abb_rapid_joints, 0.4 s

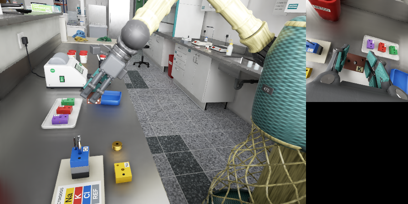R joints 128 8 44 94 90 42 82, 885 65 166, 58 4 -81, 6 -100 -1, 53. Torso joints 660. Camera 775 656 413, -15 -90 -42, -99 12 10
MoveAbsJ [128.1,8.3,43.6,93.9,89.5,41.7,82.3], vmax, fine, tool0;
g_MoveTo 52.9;
Set_torso [659.8];

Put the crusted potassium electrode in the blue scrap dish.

MoveAbsJ [129.9,14.7,38.0,99.8,84.3,38.9,85.8], vmax, fine, tool0;
g_MoveTo 45.0;
